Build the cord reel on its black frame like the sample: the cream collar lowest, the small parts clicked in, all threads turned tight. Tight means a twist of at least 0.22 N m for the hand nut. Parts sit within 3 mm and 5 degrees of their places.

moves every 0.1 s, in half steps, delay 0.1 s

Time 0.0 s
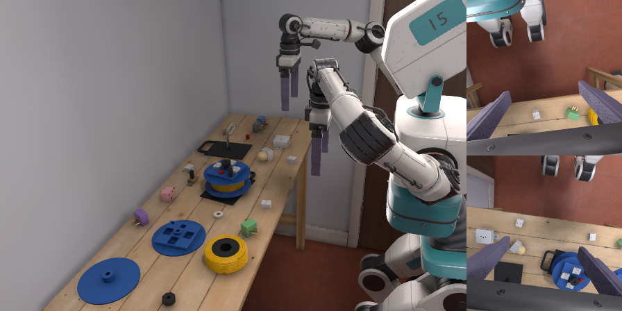C528 R541627574500600500466500406128e612578592 L553643493500600500466500406128e561588420

hold
R500494500 L500494500
R500482500e500482500 L500482500e500482500
R500466500e500464500 L500466500e500464500
R500454500e500456500 L500454500e500456500
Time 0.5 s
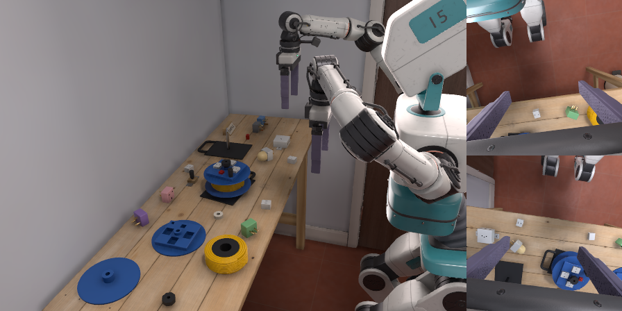C528 R541624574500600500466500406128e612576591 L553640493500600500466500406128e561587420

R500448500e498458496 L500448500e500456502
R500452500e498460498 L500454500e500458502
R500460500e500460500 L500462500e500460500
R500462500e500460500 L500462500e500460500
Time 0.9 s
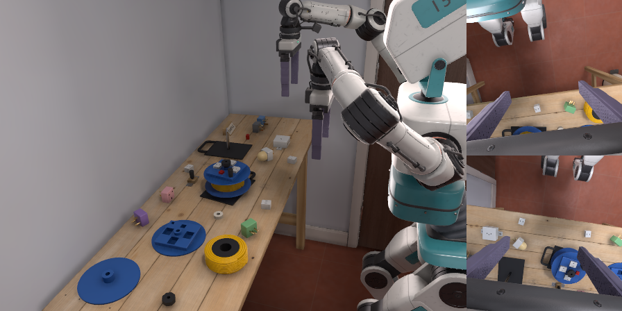C528 R541613574500600500466500406128e611567591 L553629493500600500466500406128e561577420

R500466500e502460502 L500466500e500462500
R500478500e502466506 L500478500e498468498
hold
L500500500
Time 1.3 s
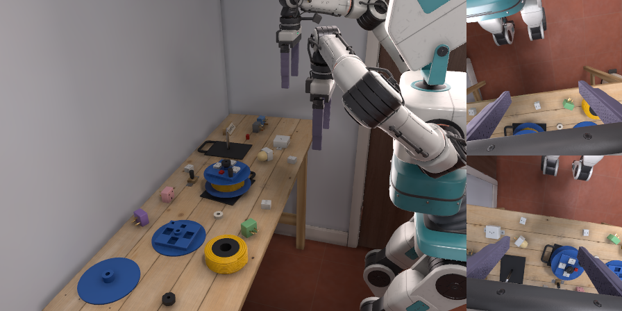C528 R541607574500600500466500406128e612558592 L553623493500600500466500406128e561569420

hold
hold
hold
B501500503
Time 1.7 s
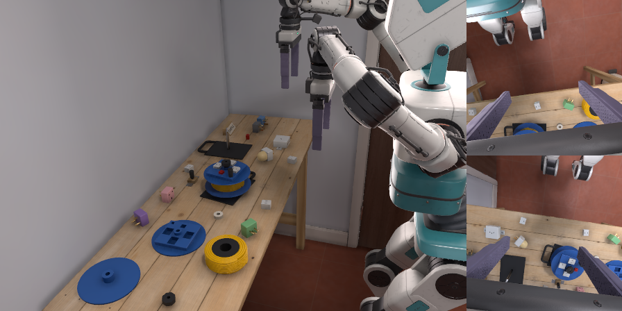C528 R541607574500600500466500406128e612558592 L554623493500600500466500406128e561569420

B505500511
B511500524
B518501537
R496502498 B523501549
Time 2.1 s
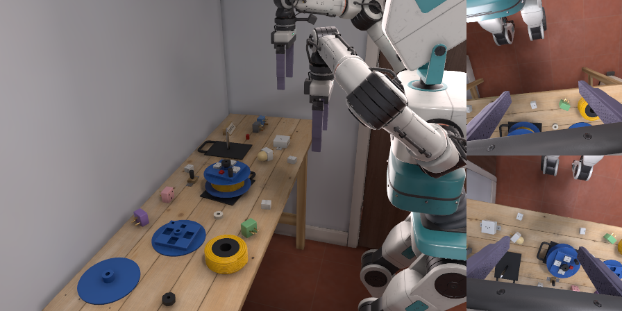C528 R535607569500600500471500404128e606558591 L551623490499600500471500404128e562569417

L498502498 B527501558
L500500498 B530502566
R500500498 B532502570
B533502572
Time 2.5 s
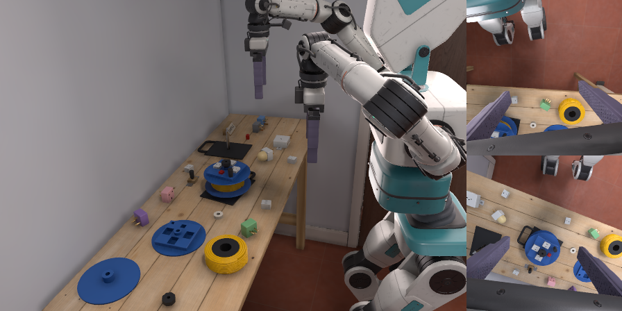C528 R515607553500600500487500401128e580558586 L544623477499600500487500401128e567569407

L500500498 B533502572
B532502569
B529502564
B525502556
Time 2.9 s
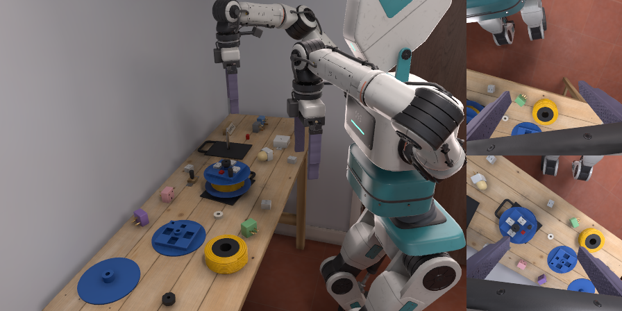C528 R490607523500600500512500401128e549558572 L537623456500600500512500401128e575569395

B521501545
B516500534
R500498504 L500500504 B510500521
B503500508
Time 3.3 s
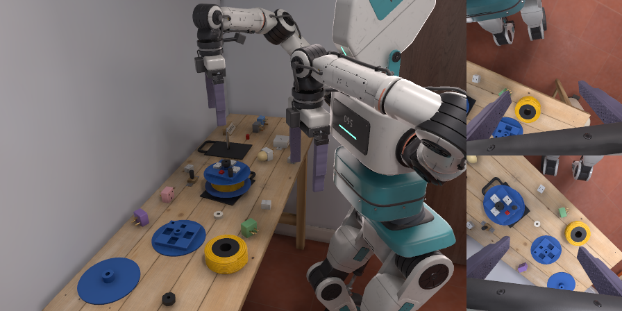C528 R481607506500600500524500403128e530558560 L536623446500600500524500403128e583569388

R502498504 L500498502
hold
hold
hold
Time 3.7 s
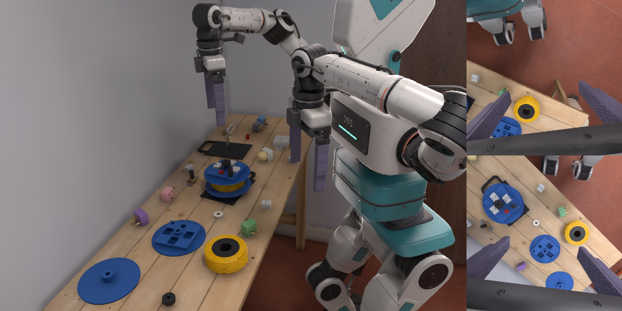C528 R481607505500600500525500403128e529558559 L536623445500600500525500403128e583569388

hold
hold
R498526504500500500491
R494556508500500500476
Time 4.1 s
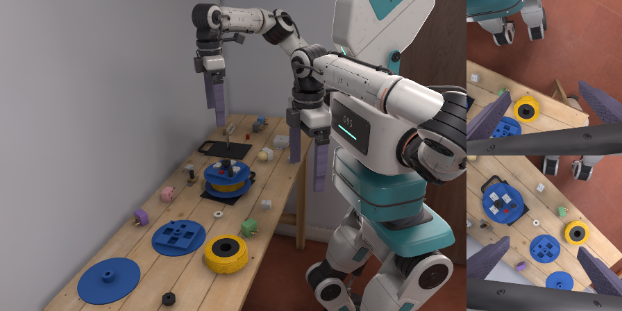C528 R481607504500600500525500403128e529558559 L536623445500600500525500403128e583569388

R489582511
R489596513500500500461e470532539
R489602513e470536537
R489602513500500500467
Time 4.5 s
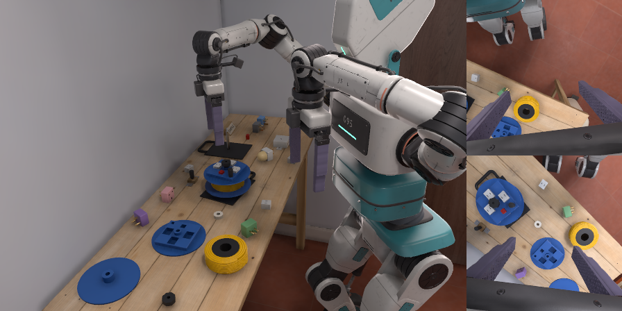C528 R479624507500600500525500403107e524563566 L536623445500600500525500403128e583569388

R489602513e469544528
R489602513498500500485
R489602513
R489602513500500500494
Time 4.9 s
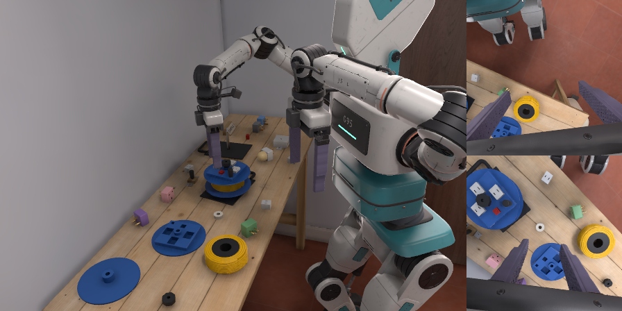C528 R476647510500600500525500403059e518572572 L536623445500600500525500403128e583569388

R492598510e473550511
R496592506e476550507
R498576504
R498560502
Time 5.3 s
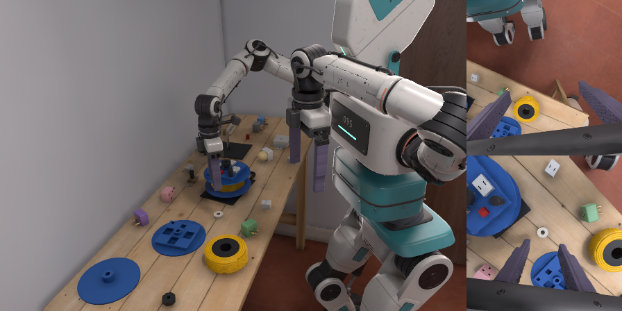C528 R475671512500600500525500403053e512583574 L536623445500600500525500403128e583569388

R500554500
R500554500
R500550500
R500542500e488534503
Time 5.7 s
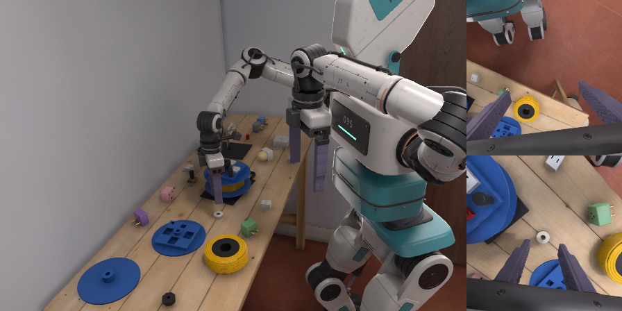C528 R474683512500600500525500403053e509589573 L536623445500600500525500403128e583569388

R500524500
hold
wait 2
R500500500
R500510500
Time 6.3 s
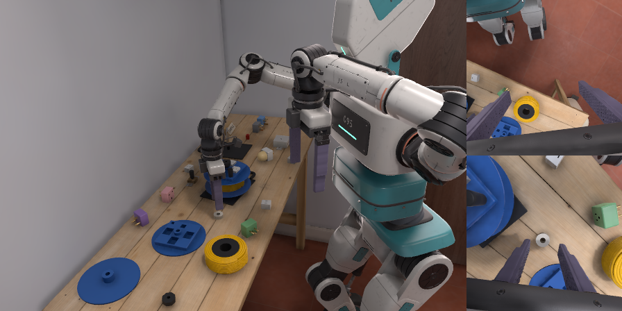C528 R475688512500600500525500403053e508593574 L536623445500600500525500403128e583569388

R498528502
R496542504
R498548504
R498544502
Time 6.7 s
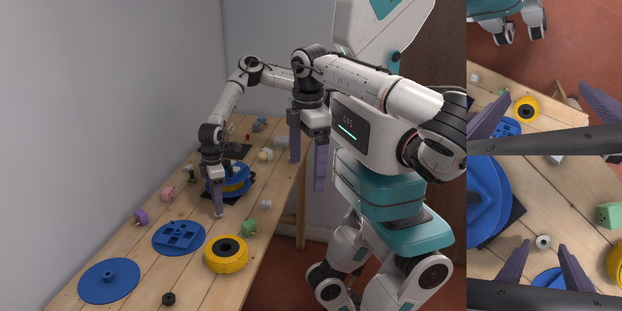C528 R474693513500600500525500403053e507596573 L536623445500600500525500403128e583569388

R498536500
R500524500
hold
R500502500
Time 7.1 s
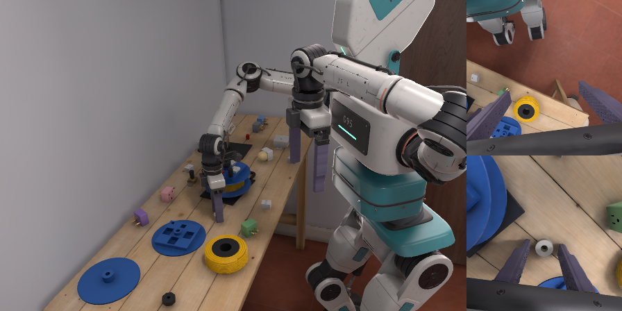C528 R474701513500600500525500403053e505600572 L536623445500600500525500403128e583569388

hold
hold
R500500500500500500460
R500500500500500500460
R500500500500500500460
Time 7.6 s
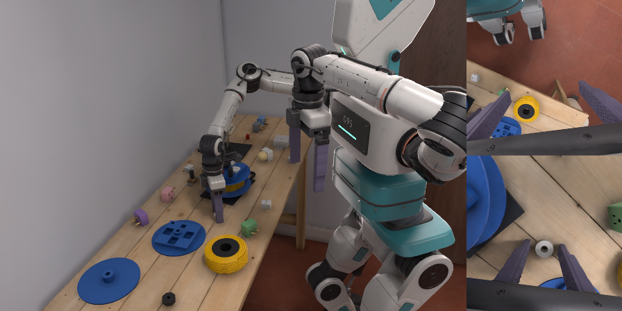C528 R474702513500600500525500403049e505601572 L536623445500600500525500403128e583569388

R500500500500500500462
hold
hold
R500486500
R500460500
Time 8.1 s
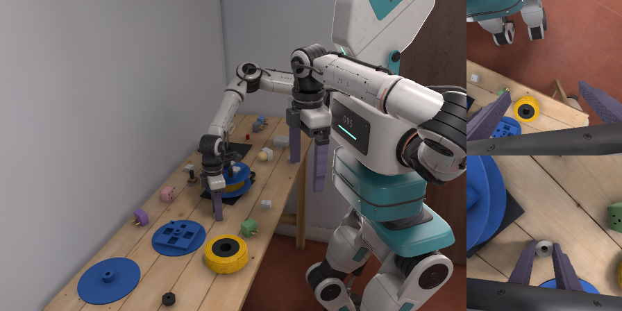C528 R474701513500600500525500403030e505601572 L536623445500600500525500403128e583569388

R500432500
R500412500e515454511
R502404506e517450511
R501406512500502500500
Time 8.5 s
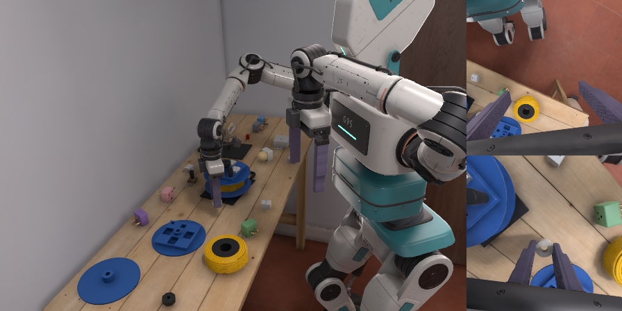C528 R474688513500600500525500403030e508594575 L536623445500600500525500403128e583569388

R502420532500508500500
R503438560500514498500
R502456582500518498500
R503474596502522498500e536490574
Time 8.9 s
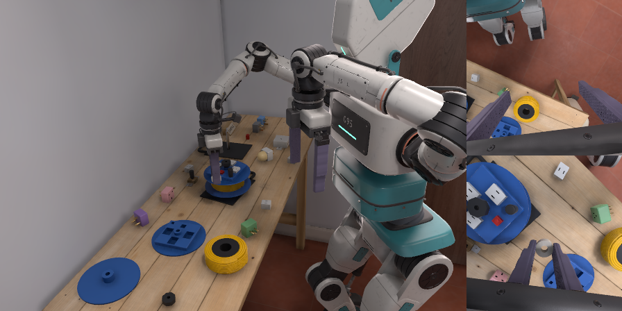C528 R474669523500600499517499402030e513586583 L536623445500600500525500403128e583569388

R505490600502522500500e536508578
R505496602502522500500e536528582
R503500602500524498500
R503500602500522498500e540540572
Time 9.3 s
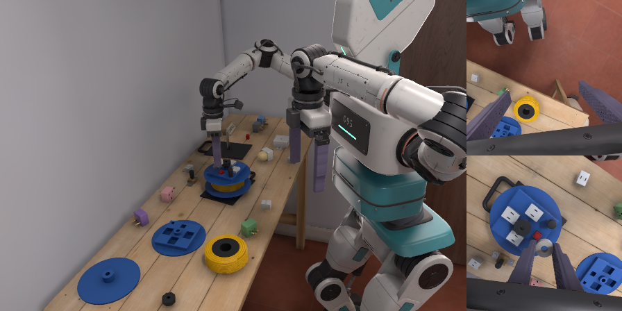C528 R475666542499600500502500400030e521588601 L536623445500600500525500403128e583569388

R503500602502522500500
R503502602502524500500
R503500600502522500500
R505500602502522500500
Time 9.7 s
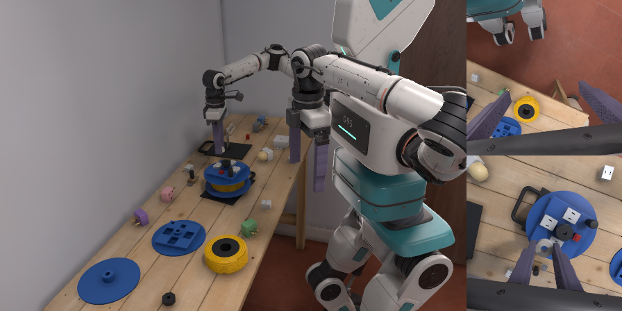C528 R476666568500600499482499402030e532596616 L536623445500600500525500403128e583569388

R505500602502522500500
R505502602500522498500
R503500602500524500500
R503500602502524500500
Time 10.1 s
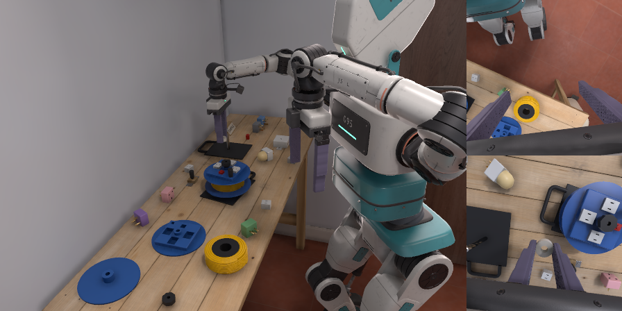C528 R477666591500600499466499406030e542604626 L536623445500600500525500403128e583569388

R503500600502522500500
R503502600502522500500
R503504598502522500500
R503506594502520500500
